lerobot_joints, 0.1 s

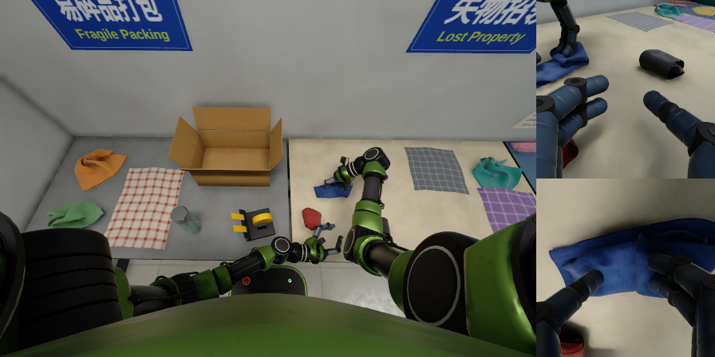R joints 22 14 73 42 -104 71, 514 -303 842, 0 9 -100, 3 -100 -9, 40, tips 0 -29 146, 12 28 147, -12 28 147. L joints -62 -8 79 100 -32 -10, 293 -257 890, 58 -78 -24, -80 -59 0, 32, tips 0 25 146, 12 -24 147, -12 -24 147. Torso joints 726. Base. Head 0 62. Camera 97 -1 1712, 47 0 -88, 0 -100 0
{"right_j1.pos": 21.5, "right_j2.pos": 14.0, "right_j3.pos": 73.3, "right_j4.pos": 42.1, "right_j5.pos": -104.1, "right_j6.pos": 70.9, "right_grip.pos": 32, "right_thumb_x.pos": 0.0, "right_thumb_y.pos": -29.0, "right_thumb_z.pos": 145.8, "right_index_x.pos": 11.5, "right_index_y.pos": 27.8, "right_index_z.pos": 146.9, "right_middle_x.pos": -11.5, "right_middle_y.pos": 28.1, "right_middle_z.pos": 146.8, "left_j1.pos": -61.9, "left_j2.pos": -8.2, "left_j3.pos": 79.2, "left_j4.pos": 100.1, "left_j5.pos": -32.5, "left_j6.pos": -9.6, "left_grip.pos": 25, "left_thumb_x.pos": 0.0, "left_thumb_y.pos": 25.1, "left_thumb_z.pos": 145.6, "left_index_x.pos": 11.5, "left_index_y.pos": -23.6, "left_index_z.pos": 146.8, "left_middle_x.pos": -11.5, "left_middle_y.pos": -24.0, "left_middle_z.pos": 146.5, "t1.pos": 725.9, "forward.pos": 0.0, "left.pos": 0.0, "turn_left.pos": 0.0, "pan.pos": 0.0, "tilt.pos": 62.1}

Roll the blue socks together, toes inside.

{"right_j1.pos": 24.1, "right_j2.pos": 14.6, "right_j3.pos": 73.0, "right_j4.pos": 47.7, "right_j5.pos": -105.8, "right_j6.pos": 73.0, "right_grip.pos": 32, "right_thumb_x.pos": 0.0, "right_thumb_y.pos": -28.9, "right_thumb_z.pos": 145.8, "right_index_x.pos": 11.5, "right_index_y.pos": 28.0, "right_index_z.pos": 146.9, "right_middle_x.pos": -11.5, "right_middle_y.pos": 28.0, "right_middle_z.pos": 146.9, "left_j1.pos": -61.9, "left_j2.pos": -8.2, "left_j3.pos": 79.2, "left_j4.pos": 100.1, "left_j5.pos": -32.4, "left_j6.pos": -9.7, "left_grip.pos": 26, "left_thumb_x.pos": 0.0, "left_thumb_y.pos": 25.9, "left_thumb_z.pos": 145.9, "left_index_x.pos": 11.5, "left_index_y.pos": -23.7, "left_index_z.pos": 146.9, "left_middle_x.pos": -11.5, "left_middle_y.pos": -24.4, "left_middle_z.pos": 146.4, "t1.pos": 725.9, "forward.pos": 0.1, "left.pos": 0.1, "turn_left.pos": 0.0, "pan.pos": 0.2, "tilt.pos": 62.1}
